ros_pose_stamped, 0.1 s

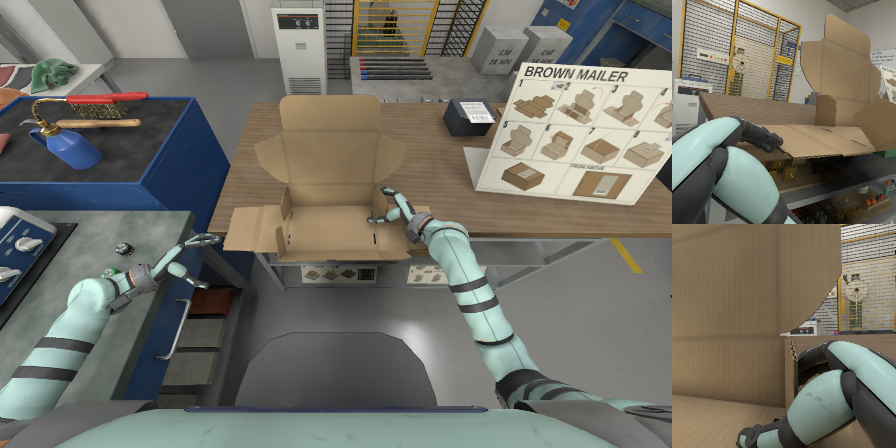R 484 -97 879, 25 81 -53, 94 -8 32, 55, tips 20 5 105, 17 73 106, 4 71 105. L 341 296 856, 3 -89 -46, -96 11 -28, 81, tips 13 16 100, 18 -91 103, 3 -94 102. Base. Head 0 50. Camera 130 1 1355, 54 0 -84, 0 -100 0
right_pose: {position: {x: 0.4841, y: -0.0969, z: 0.8787}, orientation: {x: -0.589, y: -0.645, z: -0.440, w: 0.208}}
right_gripper: {position: 0.0548}
right_thumb: {thumb_x: 0.0202, thumb_y: 0.0047, thumb_z: 0.1049}
right_index: {index_x: 0.0169, index_y: 0.0729, index_z: 0.1055}
right_middle: {middle_x: 0.0035, middle_y: 0.0713, middle_z: 0.1049}
left_pose: {position: {x: 0.3407, y: 0.2957, z: 0.8564}, orientation: {x: 0.515, y: -0.682, z: 0.427, w: 0.297}}
left_gripper: {position: 0.0806}
left_thumb: {thumb_x: 0.0126, thumb_y: 0.0157, thumb_z: 0.1001}
left_index: {index_x: 0.0177, index_y: -0.0909, index_z: 0.1034}
left_middle: {middle_x: 0.0033, middle_y: -0.0943, middle_z: 0.1025}
base: {forward: 0.0000, left: 0.0000, turn_left: 0.000}
head: {pan: 0.000, tilt: 0.880}

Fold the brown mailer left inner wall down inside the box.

right_pose: {position: {x: 0.4843, y: -0.0968, z: 0.8763}, orientation: {x: -0.588, y: -0.647, z: -0.440, w: 0.204}}
right_gripper: {position: 0.0585}
right_thumb: {thumb_x: 0.0130, thumb_y: 0.0000, thumb_z: 0.1046}
right_index: {index_x: 0.0173, index_y: 0.0713, index_z: 0.1056}
right_middle: {middle_x: 0.0035, middle_y: 0.0705, middle_z: 0.1047}
left_pose: {position: {x: 0.3404, y: 0.2864, z: 0.8316}, orientation: {x: 0.515, y: -0.683, z: 0.423, w: 0.298}}
left_thumb: {thumb_x: 0.0125, thumb_y: 0.0166, thumb_z: 0.1002}
left_index: {index_x: 0.0181, index_y: -0.0945, index_z: 0.1014}
left_middle: {middle_x: 0.0034, middle_y: -0.0944, middle_z: 0.1024}
